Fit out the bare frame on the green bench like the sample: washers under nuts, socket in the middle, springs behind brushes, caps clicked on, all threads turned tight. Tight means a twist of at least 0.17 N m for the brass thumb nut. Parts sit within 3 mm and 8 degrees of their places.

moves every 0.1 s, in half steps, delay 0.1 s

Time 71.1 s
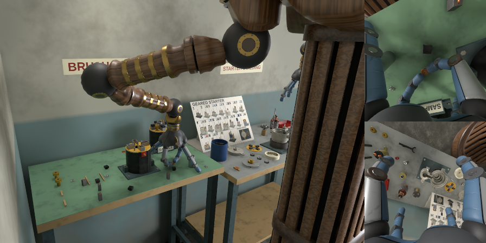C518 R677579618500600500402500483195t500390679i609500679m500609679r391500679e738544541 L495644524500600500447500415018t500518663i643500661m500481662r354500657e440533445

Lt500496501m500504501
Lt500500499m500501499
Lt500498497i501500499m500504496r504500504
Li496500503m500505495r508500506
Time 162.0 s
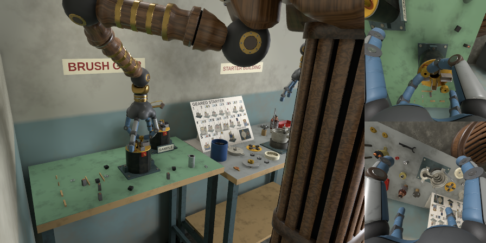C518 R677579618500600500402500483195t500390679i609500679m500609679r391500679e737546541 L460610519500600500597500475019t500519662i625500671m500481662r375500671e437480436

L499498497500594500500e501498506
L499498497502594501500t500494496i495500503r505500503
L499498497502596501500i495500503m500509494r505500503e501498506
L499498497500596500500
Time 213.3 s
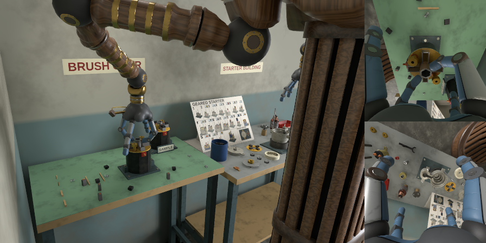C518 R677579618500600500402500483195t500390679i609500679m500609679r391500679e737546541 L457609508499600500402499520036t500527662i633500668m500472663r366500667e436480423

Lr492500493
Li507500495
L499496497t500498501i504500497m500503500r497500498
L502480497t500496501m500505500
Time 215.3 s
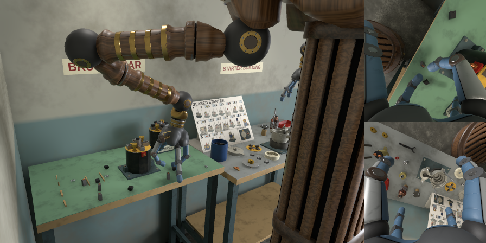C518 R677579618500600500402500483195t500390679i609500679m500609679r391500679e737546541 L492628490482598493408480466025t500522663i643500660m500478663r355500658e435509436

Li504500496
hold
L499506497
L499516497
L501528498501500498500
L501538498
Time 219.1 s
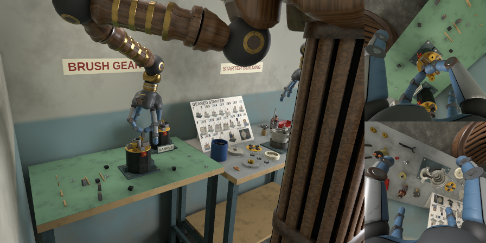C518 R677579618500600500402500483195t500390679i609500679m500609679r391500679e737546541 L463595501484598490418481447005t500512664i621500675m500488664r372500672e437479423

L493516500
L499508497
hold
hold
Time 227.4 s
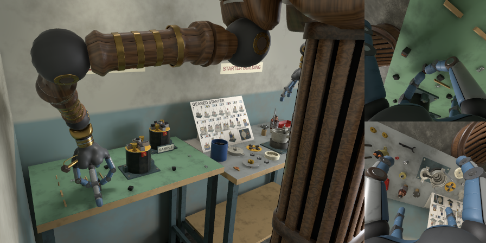C518 R677579618500600500402500483195t500390679i609500679m500609679r391500679e737546541 L427638464518598507408519467006t500512663i645500658m500487664r357500660e445511378

Lt500498497i496500503m500505495r500500499
Lt500497496i493500506m500506494r504500503
Lt500496497i492500506r506500505
Li492500506m500506496r505500504
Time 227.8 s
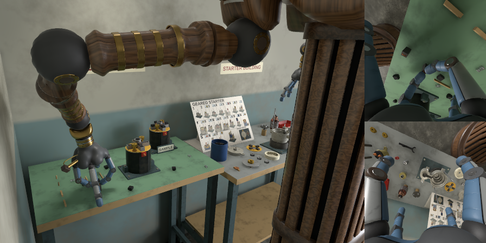C518 R677579618500600500402500483195t500390679i609500679m500609679r391500679e737546541 L427638464518598507408519467006t500512663i642500660m500487663r361500663e445510378

Li492500506r503500502
Li492500505
L501498498i492500505r501500501
L501490498i492500505
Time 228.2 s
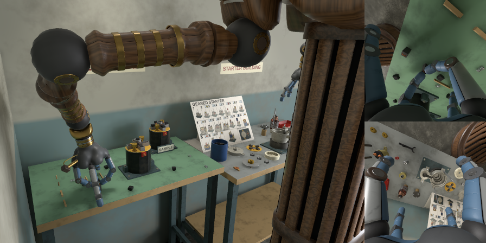C518 R677579618500600500402500483195t500390679i609500679m500609679r391500679e737546541 L427638464518598507408519467006t500512663i633500667m500487663r369500670e445510378

L501476498
L500452500i495500503m500507496
L504430505i495500503e499456497
Re499496502 L515412525500496500500e497442505
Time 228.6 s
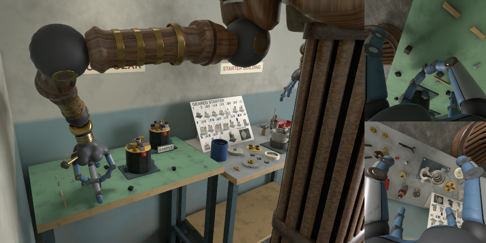C518 R677578618500600500402500483195t500390679i609500679m500609679r391500679e737546541 L427632464518598507408519467005t500512663i625500672m500487663r368500669e446507377

L529404546500492500500e492442519
L540406566500488500500e487446533
L545414579500488500500e484450545
L549424587501488498500e482458551
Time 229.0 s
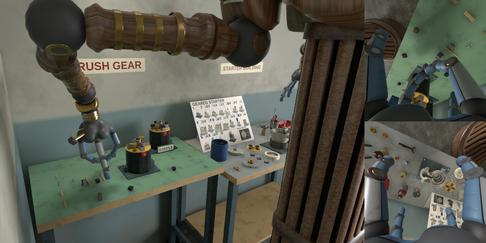C518 R677579618500600500402500483195t500390679i609500679m500609679r391500679e737546541 L432613474516598508410518461005t500512663i621500674m500487664r368500669e444494380

L553434589499486497500e480470561
L553440592501486498500e480472569
L555452596501488498500e480478576
L554470595501490498500e480490583
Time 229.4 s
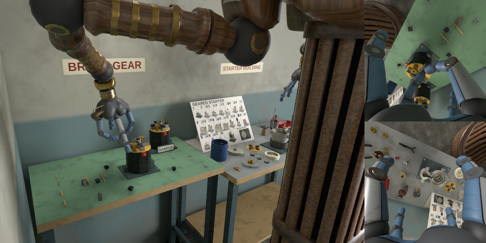C518 R677579618500600500402500483195t500390679i609500679m500609679r391500679e737546541 L443598494516598509414518452005t500512663i621500674m500487664r368500669e440485392

L549490587501492498500e482500580
L534510560
L519524530
L507522507503498499500
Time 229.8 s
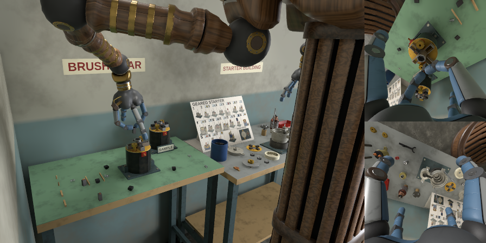C518 R677579618500600500402500483195t500390679i609500679m500609679r391500679e737546541 L453595512516598510417519447005t500512663i621500674m500487664r368500669e437484409

L499514497
hold
L499502497
hold
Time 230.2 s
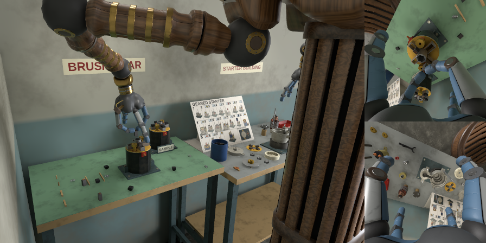C518 R677578618500600500402500483195t500390679i609500679m500609679r391500679e737546541 L454599513516598511418519446005t500512663i621500674m500487664r368500669e436487410

hold
hold
hold
hold
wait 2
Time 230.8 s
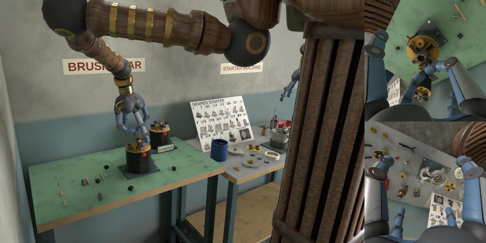C518 R677579618500600500402500483195t500390679i609500679m500609679r391500679e737546541 L454599513516598511418519447005t500512663i621500674m500487664r368500669e436487410

L501512496497500501500
L499526494
L501528496498498499500
L501524496498498499500
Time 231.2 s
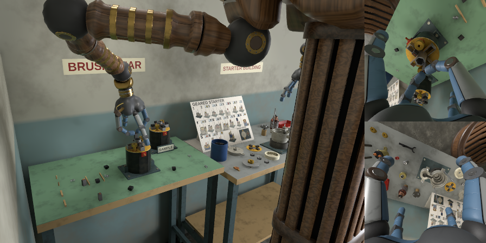C518 R677579618500600500402500483195t500390679i609500679m500609679r391500679e737546541 L454603513516598509418519446005t500512663i621500674m500487664r368500669e436489411

L501520496e498508511
L499514497
hold
L501502498
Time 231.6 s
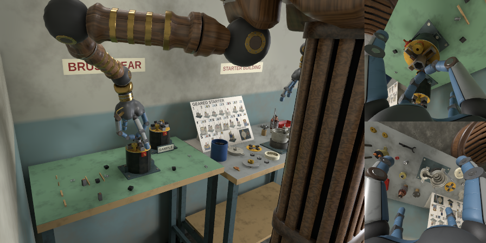C518 R677579618500600500402500483195t500390679i609500679m500609679r391500679e737546541 L454606513516598509418519445005t500512663i621500674m500487664r368500669e436491412

hold
hold
L499504497503500495500
L501510496507500490500
L499512494507500490500
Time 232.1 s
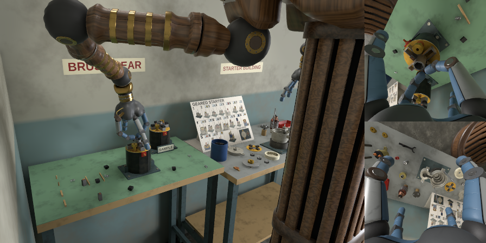C518 R677579618500600500402500483195t500390679i609500679m500609679r391500679e737546541 L454607513518598510418520446005t500512663i621500674m500487664r368500669e436493412

L501508496506500492500
hold
Lt500497498m500508494
hold
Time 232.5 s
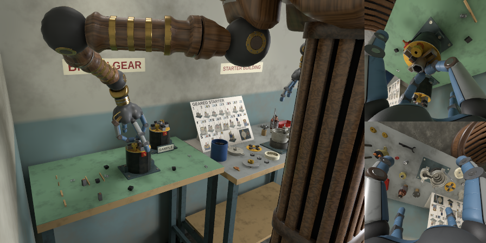C518 R677578618500600500402500483195t500390679i609500679m500609679r391500679e737546541 L454609512523596513420527447005t500512663i621500674m500487664r368500669e436498408

hold
Lt500498499m500506496
L499500497t500499500m500502499
Lt500501500m500499500
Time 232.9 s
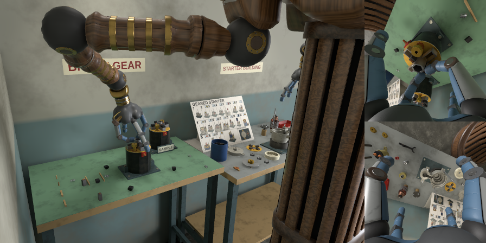C518 R677579618500600500402500483195t500390679i609500679m500609679r391500679e737546541 L454609512523596513420527447005t500512663i621500674m500487664r368500669e436498408

Lm500498500
L499498497t500503500m500497500
Lt500504500i509500495m500496500r495500496
Lt500503500i516500490m500498499r492500494
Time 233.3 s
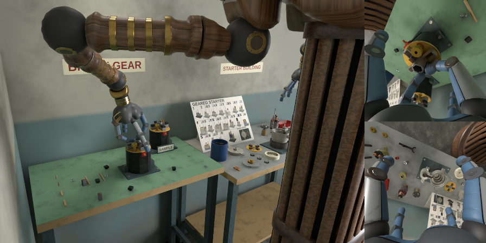C518 R677579618500600500402500483195t500390679i609500679m500609679r391500679e737546541 L454609512523596513420527447008t500513663i621500674m500486664r368500669e436498408

Li518500488r492500493
Li515500489r491500492
Li510500492r495500495
Li507500495r497500497
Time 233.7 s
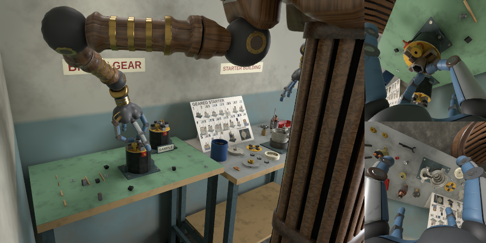C518 R677579618500600500402500483195t500390679i609500679m500609679r391500679e737546541 L454609512523596513420527447013t500516663i639500663m500484663r362500664e436498408

L499500497
hold
Lr495500496
L499498497r494500495
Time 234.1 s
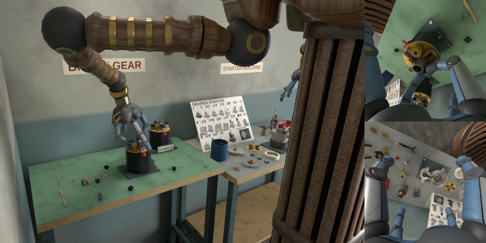C518 R677579618500600500402500483195t500390679i609500679m500609679r391500679e737546541 L454609512523596513420527447013t500516663i646500658m500484663r364500666e436498408

hold
Lr495500496
Lr495500496
Lr495500496
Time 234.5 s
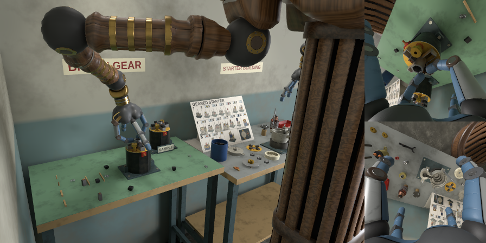C518 R677579618500600500402500483195t500390679i609500679m500609679r391500679e737546541 L454609512523596513420527447013t500516663i646500658m500484663r361500664e436498408

L501496498t500503500m500498500r495500495
L501480498t500506500m500494500
L496462492500498500500e502474497
L471462471494484498500m500496500r495500496e505466482
